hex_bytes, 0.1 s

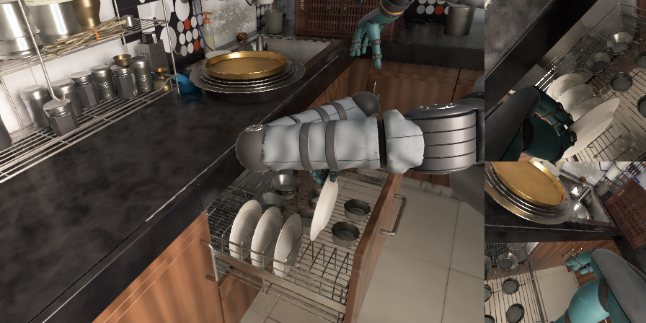R 305 293 929, 0 100 0, -24 0 97, 96, tips 15 -12 123, 21 106 124, 4 106 125, -13 107 122, -28 104 102. L 181 520 719, 13 99 -10, 77 -17 -62, 0, tips 17 -37 123, 23 -51 125, 5 -49 124, -13 -47 121, -28 -49 109. Camera 1318, -3 54 84, 100 6 0

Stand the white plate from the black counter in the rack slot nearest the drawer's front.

8008008008008008000008008008008008008008008008008008008008008008007C58758C67ED8007FAFFF7F980E80C7F78277F1800800800800800800800800800
